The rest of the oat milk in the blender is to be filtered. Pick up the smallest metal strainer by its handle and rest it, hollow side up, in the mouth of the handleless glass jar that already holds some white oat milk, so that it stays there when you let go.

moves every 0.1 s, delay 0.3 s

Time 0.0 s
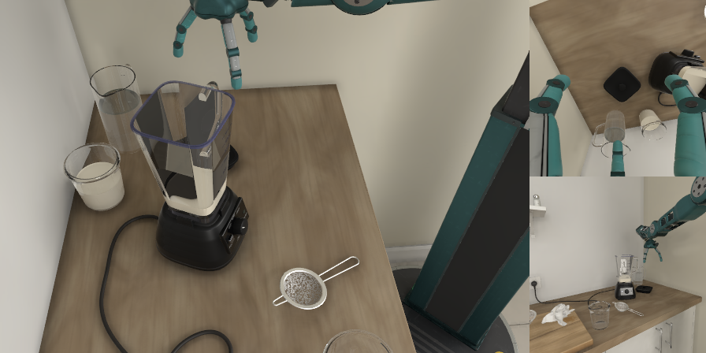C548 R482630444500600500435500424148t500416653i573542653m427542653e534577413

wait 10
R501504500500497500500t500506500i495497500m505497500
R503508500500494499500t500512500i490494500m510494500
R506513500500490499500t500511500i490494500m510494500
R508516500500487500500t500509500i491495500m509495500
R513519499499484500500t500506500i491495500m509495500
R519520497499483500500t500505500i491495500m509495500
R525520495499482500500t500505500i491495500m509495500
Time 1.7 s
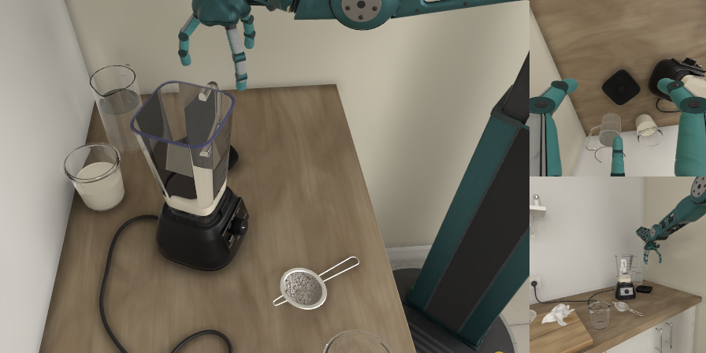C548 R484634444501600500443500418128t500428653i562536653m438536653e536582412

R529519493499482501500t500507500i491495500m509495500
R531518490500482501500t500508500i491495500m509495500
R532517488500482501500t500508500i490494500m510494500
R530517485499482501500t500508499i490494499m510494499
R528516482499482501500t500508500i490494495m510494495
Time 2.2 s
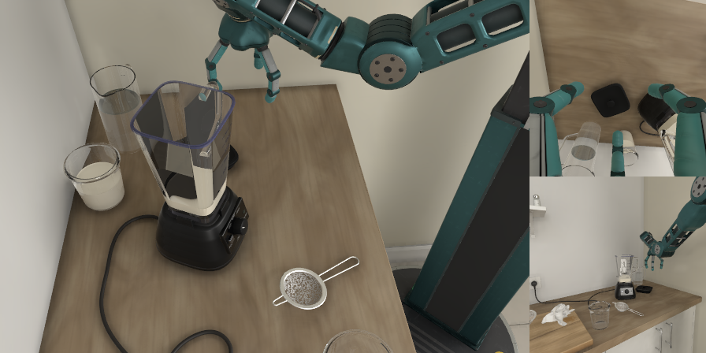C548 R496644441500600498472498404101t500437653i549528653m451529653e549606409

R525516479500481501500t500508500i490494489m510494489
R523516476500482501500t500510500i489494485m511494485
R521516474500482501500t500512494i490494489m510494489
R519516472500482500500t500512489i497498494m503498494
R517516471501482500500t500511486i497498498m503498498
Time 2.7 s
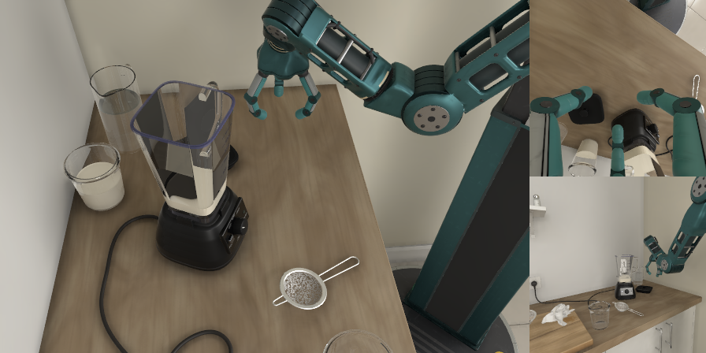C548 R510653432499600498506498400067t500450653i533519645m467519645e568624403

R515516470501482500500t500511489
R514516469500482500500t500508499i493496497m507496497
R514516469500482501500t500496505i499500500m501500500
R515516469501481501500t500497500
R515516469501481500500t500500495
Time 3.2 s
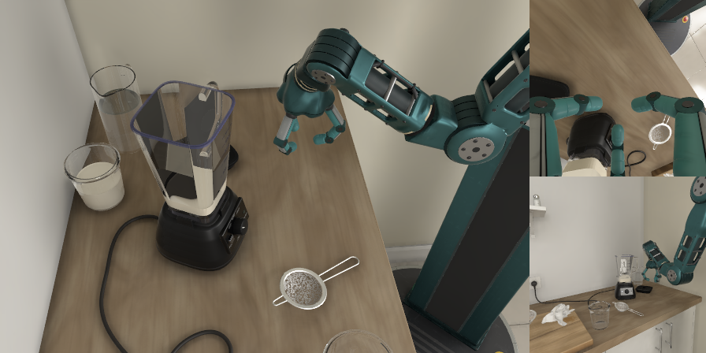C548 R519662416499600499538500408043t500469637i525515636m475515636e584633395

R515516469500482500500t500504495
R515516469500482501500t500505498i493496497m507496497
R515516470500482501500t500500499i501500500m499500500
R515516470500482500500t500501500
R515516470500482500500
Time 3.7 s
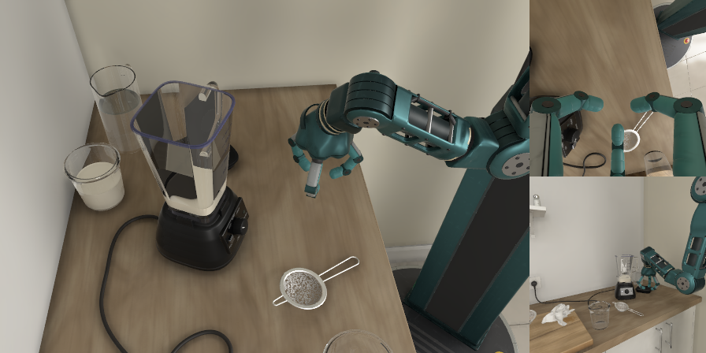C548 R527670400498600500567501426042t500470637i525514636m475514636e599638391

R515517470500482501500
R514517471500482501500
R513516473501483501500
R512514476501486501500
R510513481500489500500
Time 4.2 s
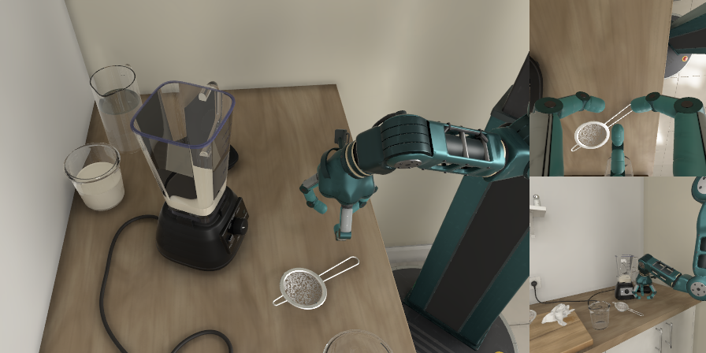C548 R534679383497600501588503452041t500471637i525514636m475514636e612639391

R507510486500491500500
R504507490500494500500
R502504495499497500500
R501501499499499500500
hold
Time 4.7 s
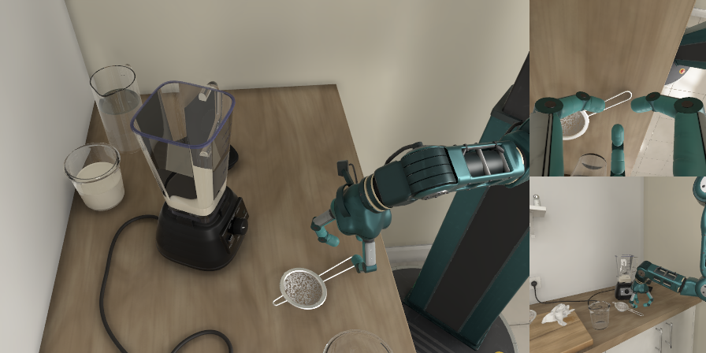C548 R539685373496600502596505473041t500471637i525515636m475515636e618639393

R500500500
hold
R500504499
R500508498501501501500
R500513499
R500516499501501501500
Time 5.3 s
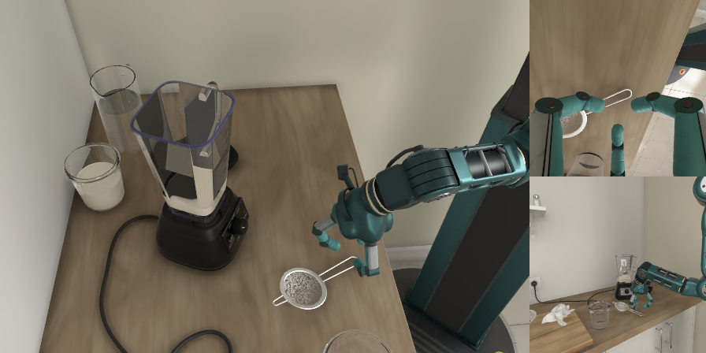C548 R539686372496600501597504474041t500471637i525515636m475515636e619639393

R500516500
R500515500
R499512500
R499510500
R500507500
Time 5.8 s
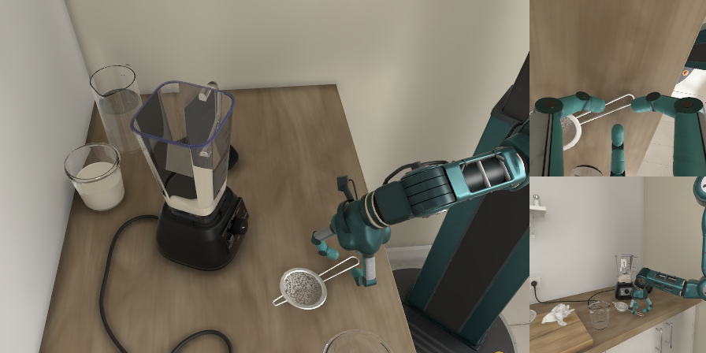C548 R539693372495600502596506473041t500471637i525515636m475515636e619639394

R500504500
R500502500
hold
hold
Rt500506500i496497500m505497500
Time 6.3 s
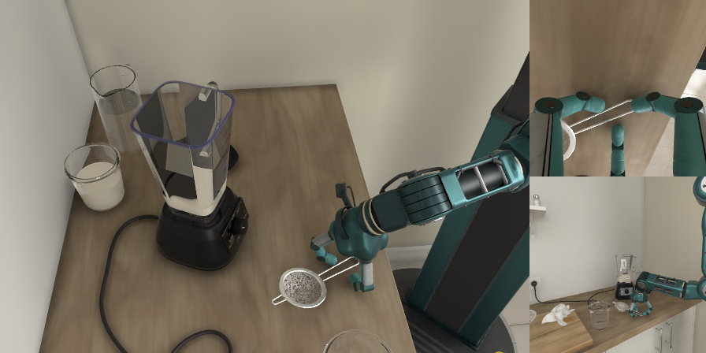C548 R539697372494600502596506473041t500471637i525515636m475515636e619639394

Rt500511500i491495500m509495500
Rt500512500i490494500m510494500
Rt500497500i490494500m510494500
Rt500496500i498499500m502499500
Rt500498498i500500498m500500498
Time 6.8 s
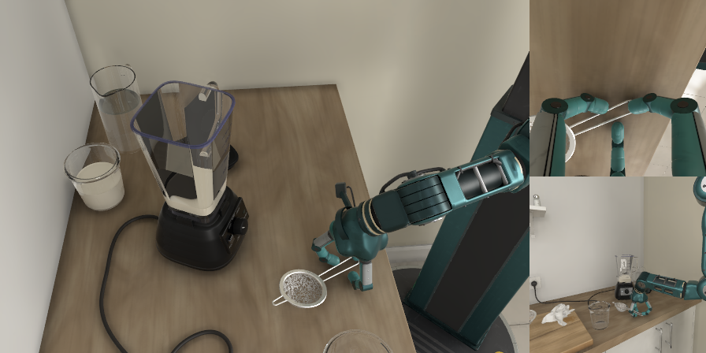C548 R539697372494600502596506473028t500479637i520511636m480511636e619639394

Rt500504497i500500497m501499496
Rt500507497i496498497m505497496
Ri495497498
Rt500503500i498499500m503499500
hold
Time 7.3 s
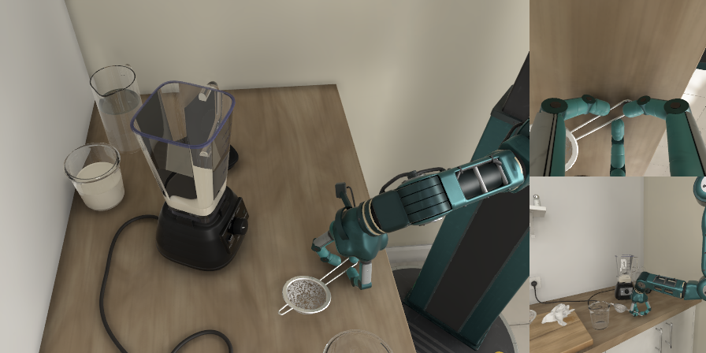C548 R539698372494600502596506473019t500480635i515508634m485508634e619639394

hold
hold
R500495500
R500487500500500499500
R499477500
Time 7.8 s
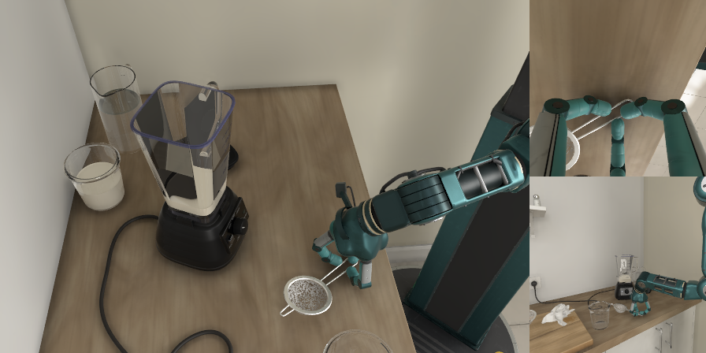C548 R539697372494600502596506473016t500481636i512507633m486508635e619639394

R496468500500500499500t500504498i499499500m504498498
R492459500499499499500
R487452499499499499500
R482449499499499499500
R480450499
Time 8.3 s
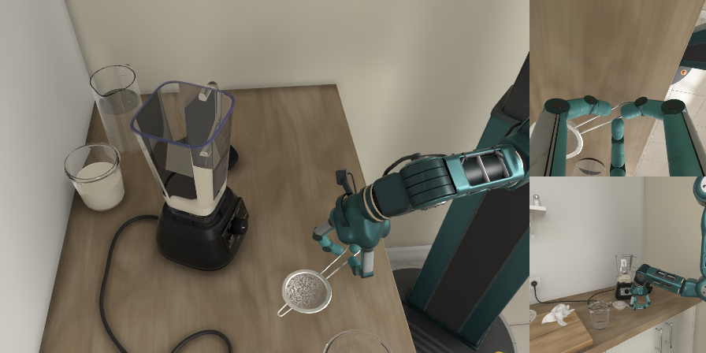C548 R538686372496600502596505473016t500481636i511507633m486508635e618639393

R478451500i501501501
R477451499500499500500
R476451499
R476451500500499501500
R475451500499499502500
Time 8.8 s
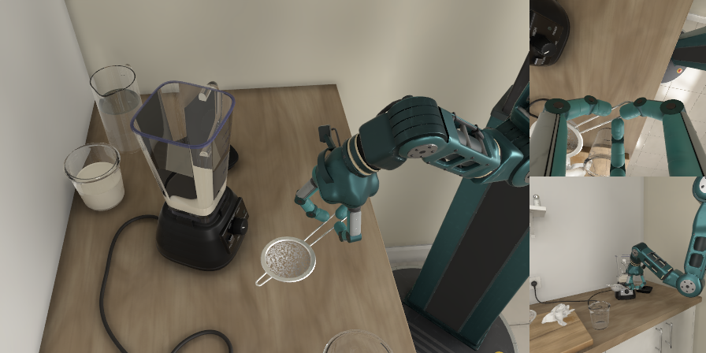C548 R528660372496600501597504474015t500481636i511506634m486508635e603638387

R475452501499500503500
R473454502499500504500
R471455504499501504500
R469458508499501504500
R466460512499502504500
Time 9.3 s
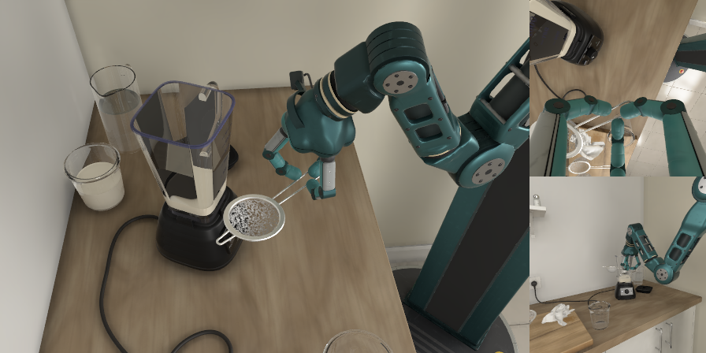C548 R515634372492600500597507476015t500481636i511506634m486508635e579631380

R463465518499503503500
R462470523498504502500
R461477529497505501500
R461482533496506500500
R462487536495506500500i500501502m505497497
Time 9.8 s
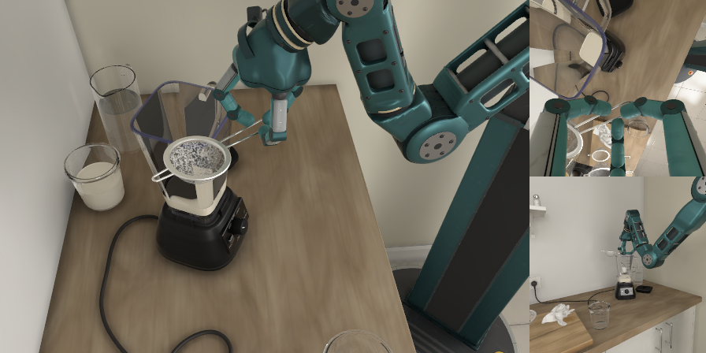C548 R497614379487599498595512472015t500481636i511507634m486508635e557617380

R462492538494506500500
R463496540493506501500
R463497540492506502500
R463499540492507503500
R463500539491507505500
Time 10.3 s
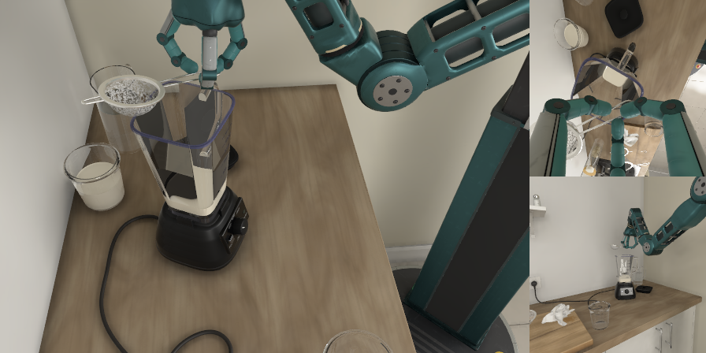C548 R477606397488599491592508461015t500481636i511507635m486508636e544603392

R463501537490506506500
R465501534490505507500
R469501529491505508500
R475501524492505507500i500501500
R482500518494504506500
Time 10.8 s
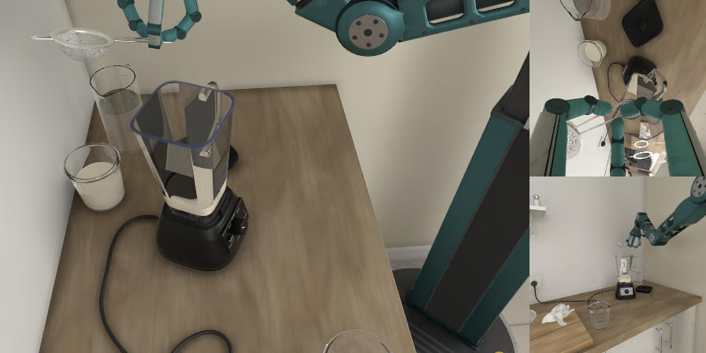C548 R458606418480595477587506451015t500481636i511507635m486508636e538590408

R487500512496502505500
R493501506498501503500
hold
Ri500502500
R500500499i500502500
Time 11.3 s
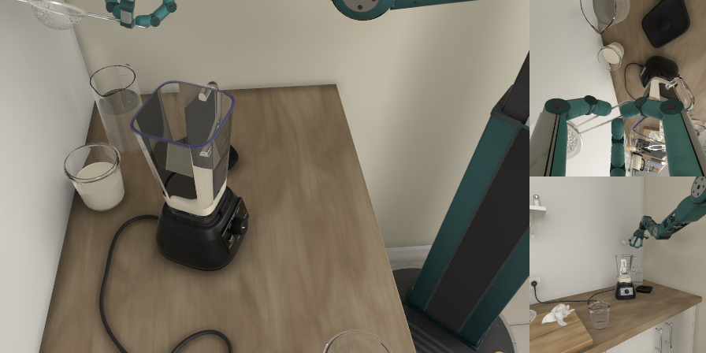C548 R447606428470590468583508445015t500481636i511507635m486508636e537581417

Ri500502501
Ri500502501
R500501500i500502501
R500504500i500501500e500504500
R500509500i500501500e500510500
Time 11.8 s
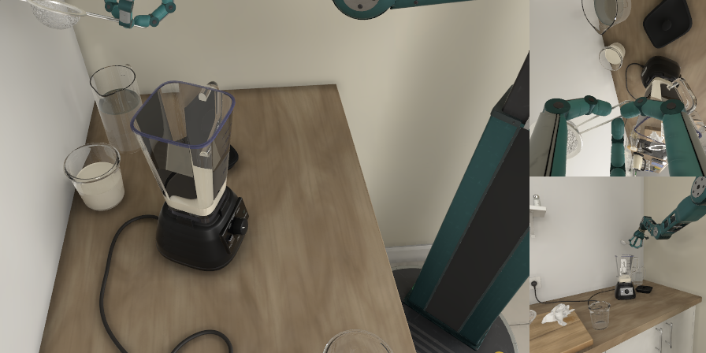C548 R447606428469590468583508444016t500481636i512507635m486508636e537581418

R500514500i500501500e500515500
R500518500i500501501e500519500
R500523500i500501501e500522500
R501527500i500501501e501525500
R501525500i499501500e501524500
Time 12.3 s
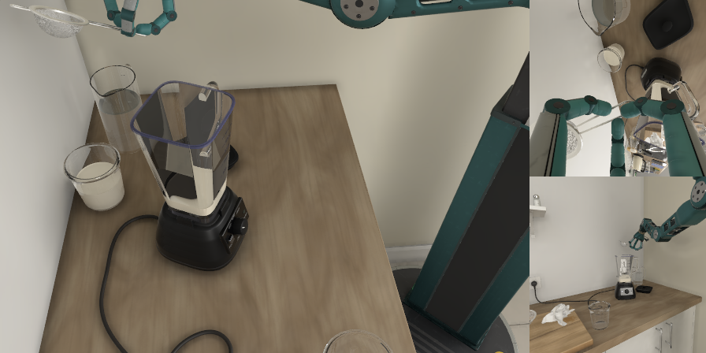C548 R447611428469590468583508444016t500481636i512507635m486508636e537585418

R500522500i499501500e500522500
R500522499i499501500e500522500
R500521499i500501500e500521500
R500521500i500502500e500521500
R500520500i500502500e500521500
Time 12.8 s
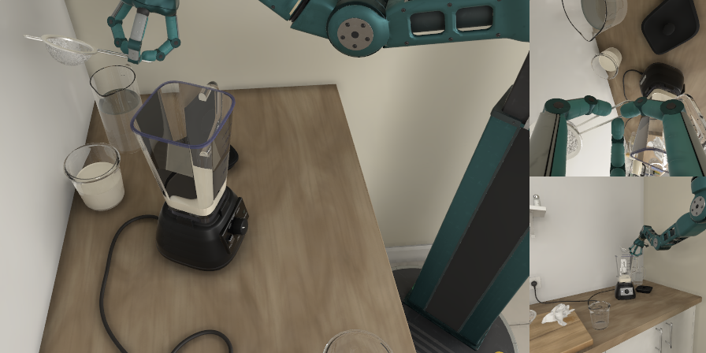C548 R447624428469590468583508444016t500481636i512507635m486508636e538597417

R501521500i499502500e500522500
R501519500i499501500e500521500
R501521500i499501500e500521500
R500520500i499501501e500520500
R500519500i500502501e500520500
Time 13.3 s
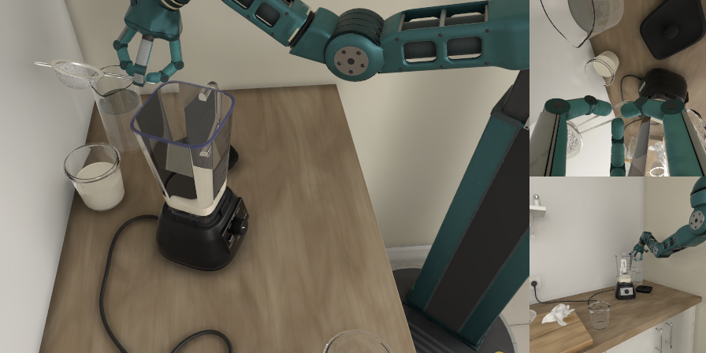C548 R447635428469590468583508444016t500481636i512507635m486508636e538608417

R500519500i500502500e500520500
R500519500i500502500e500520500
R500520500i500502500e500521500
R500521500i499502501e500522500
R500522500i499501501e500523500
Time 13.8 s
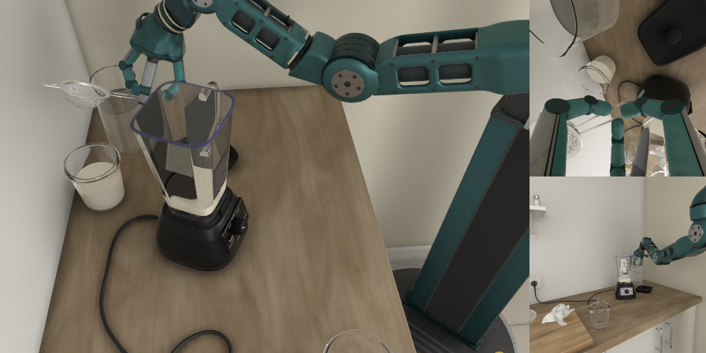C548 R447646428469590468583508444016t500481636i512507635m486508636e538619417

R500524500i499501501e500524500
R501524500i499501500m505498497e500524500
R501522499i500502500m505498497e500522500
R500518499i500502500m505498497e500519500
R500515500i500502500m505498497e499517500
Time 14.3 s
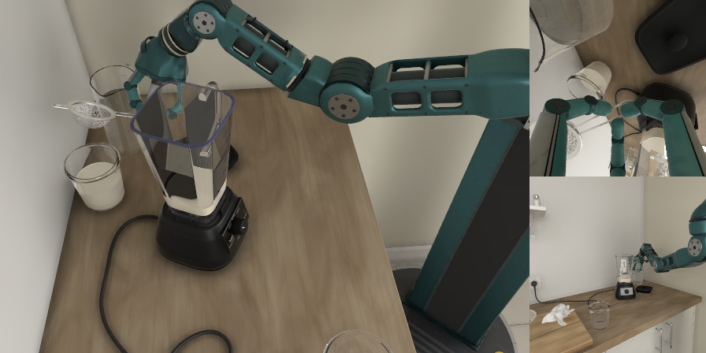C548 R447658428469590468583508444016t500481636i512507635m486508636e537631417

R500510500i499502500m505498497e499514501
R500505500i499502500m505498497
R500501500i499502500
Ri499502500
Ri499502500m506498496
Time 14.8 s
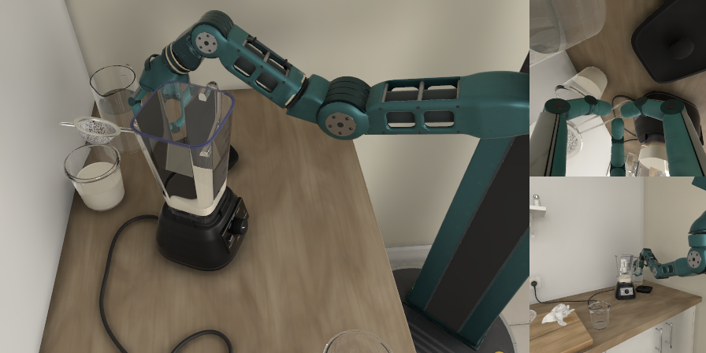C548 R447666428469590468583508444016t500481636i512507635m486508636e537641417

Ri500502500
Ri500502500
R498500499i500502500m505498497
R494500497499500500500i499502501m505498497
R489501494499500499500i499501501m505498497
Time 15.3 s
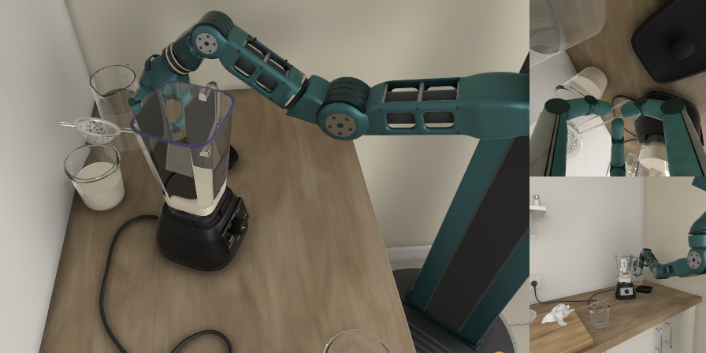C548 R447666428469590468583508444016t500481636i512507635m486508635e537641417

R486504493499499499500i499501501m505498497
R487510494499499499500i499501500m505498497
R491516496499499499500i499502500m505498497
R496519498t500503498i500502500m505498497
R498518499499500500500i500502500m505498497
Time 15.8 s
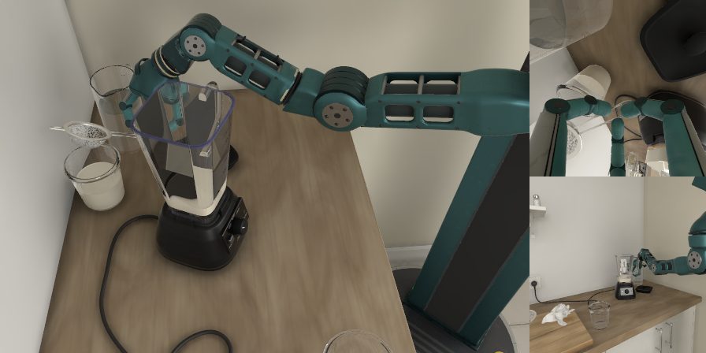C548 R442667426471589466583506445016t500481636i512507635m486508636e535635417

R500516500i500502500m505498497
R500512500i500502501m505498497
R500510500i499501501m506498497
R500506500i499501501m506498497
R500503500i499501500m506498497
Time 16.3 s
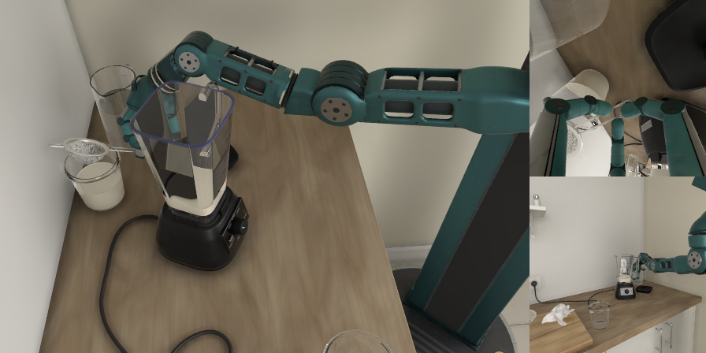C548 R441676425472589464584504445016t500481636i512507635m486508635e534631416

R500501500i499501500m506498497
Ri499501499m505498497
Ri499501499m505498497
Ri499501499m505498497
Rt500501499i500501500m502499498
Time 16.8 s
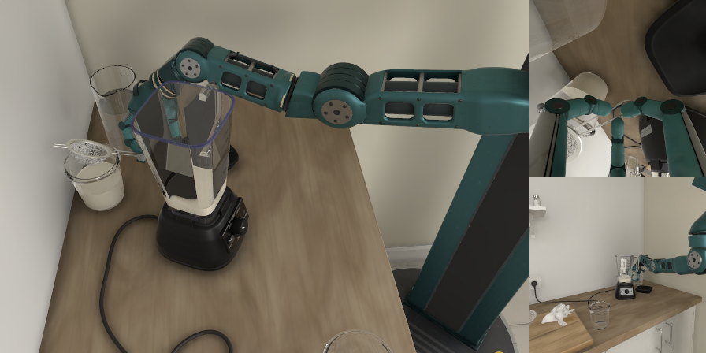C548 R441678425472589464584505445016t500481636i512507635m486508636e534633416

R499500499t500499500m500500501
R499499499i501501501m499501500
R498498499t500498500i502501501m498501500
Rt500497500i503502500m498501499
Rt500496500i504502500m497502500
R500498500t500494500i508505500m494503500
R500495500t500497500i507504501m495503501
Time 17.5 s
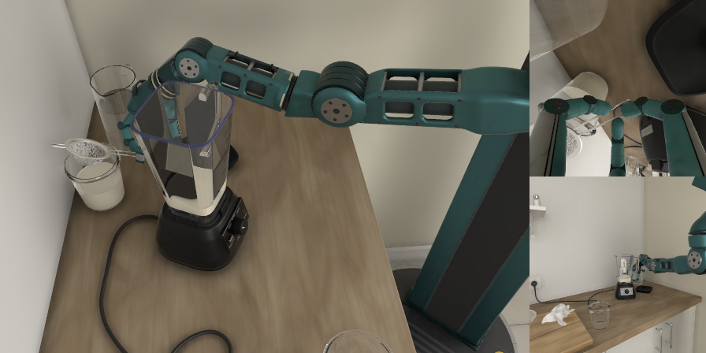C548 R440678425472589464584505445018t500480636i512507635m485509636e534631416

R500492500
R500491500
R500490500
R500490500
R500490500
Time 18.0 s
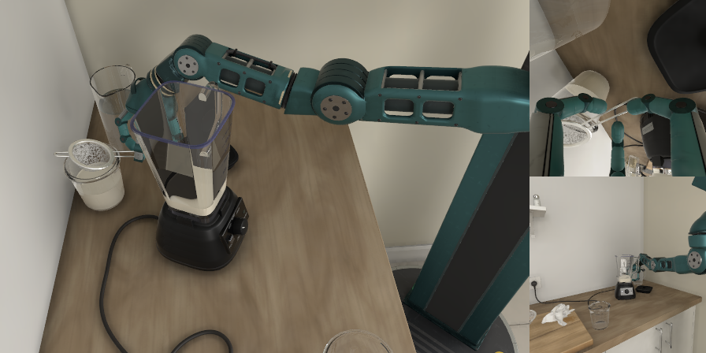C548 R440676425472589464584505445032t500474636i521512636m479512636e534630416

R500489500
R500488500
R501488500m499501500
R501487500t500499500i502501500m498501500
R501486500t500500501i501501500m499500500
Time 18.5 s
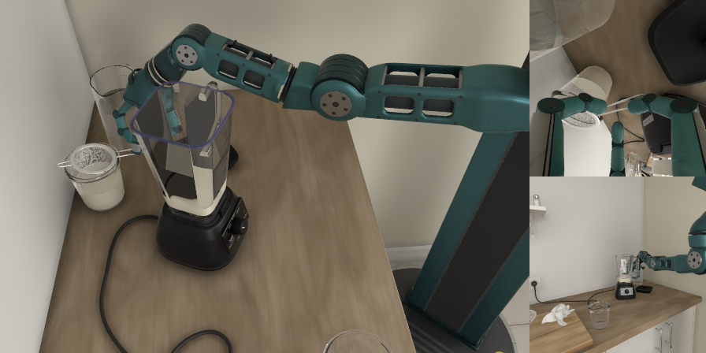C548 R440671425472589464584505445033t500475636i521512636m479512636e533628416

R504482501t500494500i505503500m495503500
R509478503t500491504i509505505m491505505
R515475505
R519474507
R521478507
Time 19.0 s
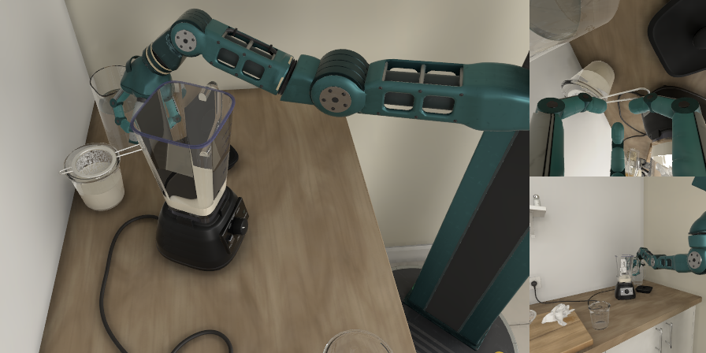C548 R440663425472589465584505445037t500473637i523513636m477513636e533626417

R521482507
R518487506
R514490505
R509495503
hold
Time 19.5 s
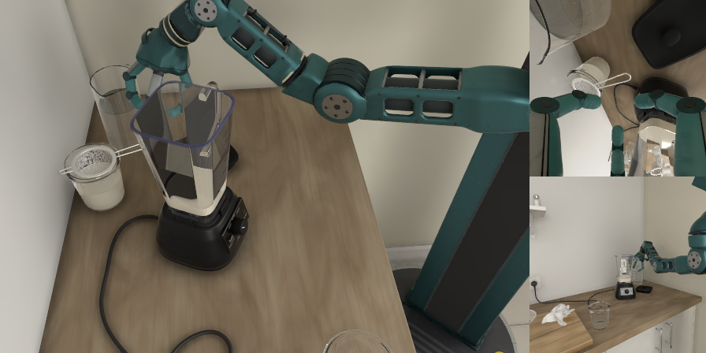C548 R450651428471589465583505445054t500465640i531518641m469518641e535633420

hold
hold
R500499500
hold
hold
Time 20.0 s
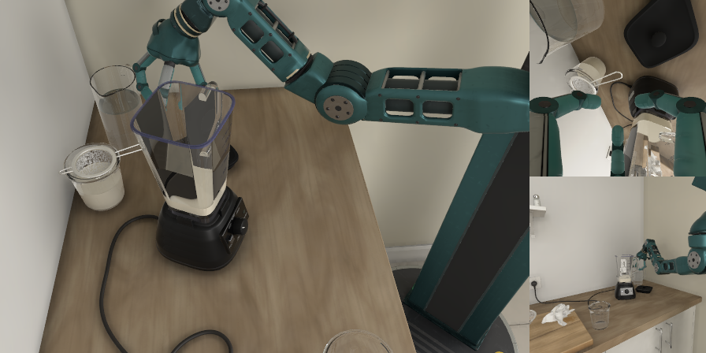C548 R454648430472589465584505445054t500465640i531518641m469518641e536634421

hold
hold
hold
hold
hold
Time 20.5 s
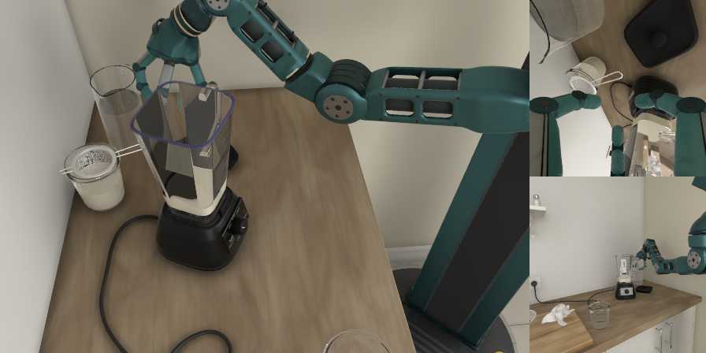C548 R454648430472589464584505445054t500465640i531518641m469518641e536634421

hold
hold
hold
hold
hold
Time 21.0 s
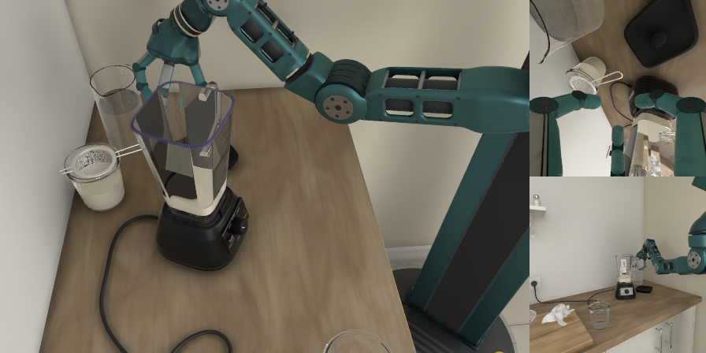C548 R454648430472589464584505445054t500465640i531518641m469518641e536634421

done
